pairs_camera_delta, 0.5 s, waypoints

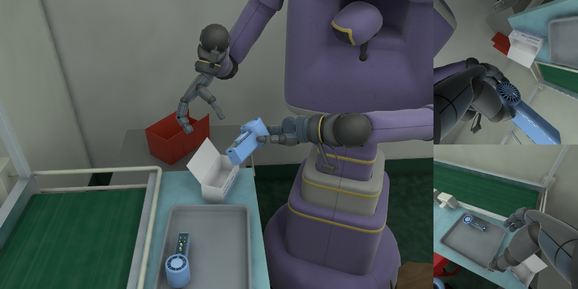R -32 -57 928, 36 93 4, -91 35 21, 72, tips 17 -4 105, 26 84 107, 7 84 107. L 99 -13 863, -99 12 -4, 6 21 -98, 45, tips 11 -12 105, 26 -73 107, 7 -73 107. Camera 761, -4 -82 -58

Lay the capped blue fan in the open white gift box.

R: position x=+73 y=-30 z=-76 rotation rx=-3.9 ry=-20.9 rz=-9.2 thumb thumb_x=+0 thumb_y=+0 thumb_z=+0 index index_x=+0 index_y=+0 index_z=+0 middle middle_x=+0 middle_y=+0 middle_z=+0 | L: position x=+0 y=+0 z=+0 rotation rx=-0.1 ry=+0.0 rz=+0.1 grip=-15 thumb thumb_x=+0 thumb_y=-28 thumb_z=-7 index index_x=+1 index_y=+21 index_z=-4 middle middle_x=+1 middle_y=+11 middle_z=-1
